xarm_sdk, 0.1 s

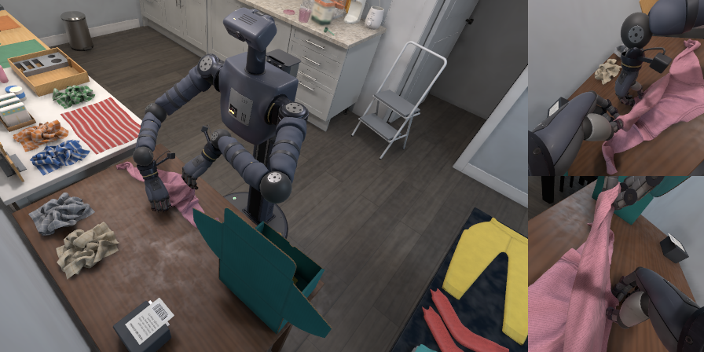R 492 -26 15, -4 -2 -100, 21 98 -2, 18, tips 15 27 124, 21 61 125, 4 61 125, -13 57 122, -28 59 109. L 393 47 148, -1 -5 -100, -97 24 0, 0, tips 17 -49 122, 20 -64 125, 5 -45 124, -13 -51 122, -28 -53 110. Base. Camera 877 757 1057, -56 -43 -71, -69 72 11
right.set_servo_cartesian([491.7, -25.7, 14.9, -178.6, -1.8, 167.7])
right.set_gripper_position(163)
right.move_thumb(14.7, 27.5, 124.2)
right.move_index(20.9, 60.9, 125.2)
right.move_middle(4.3, 60.9, 124.9)
right.move_ring(-12.8, 56.9, 121.6)
right.move_little(-27.6, 58.8, 109.3)
left.set_servo_cartesian([393.4, 47.4, 147.6, -179.8, -2.9, -103.8])
left.set_gripper_position(0)
left.move_thumb(17.0, -49.1, 122.4)
left.move_index(19.6, -63.7, 124.7)
left.move_middle(4.5, -44.9, 123.8)
left.move_ring(-12.8, -50.8, 121.7)
left.move_little(-27.9, -52.8, 109.6)
base.move(0.0, 0.0, 0.0)

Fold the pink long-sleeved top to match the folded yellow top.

right.set_servo_cartesian([491.4, -25.3, 11.9, -178.8, -1.9, 167.7])
right.set_gripper_position(93)
right.move_thumb(14.7, 32.4, 124.2)
right.move_index(20.9, 56.9, 125.2)
right.move_middle(4.3, 56.9, 124.9)
right.move_ring(-12.8, 51.9, 121.7)
right.move_little(-27.6, 53.8, 109.3)
left.set_servo_cartesian([393.9, 47.5, 147.6, -179.8, -2.9, -103.7])
left.move_thumb(21.4, -82.9, 99.9)
left.move_index(19.7, -42.3, 116.4)
left.move_middle(5.0, -36.8, 118.6)
left.move_ring(-12.8, -51.2, 121.8)
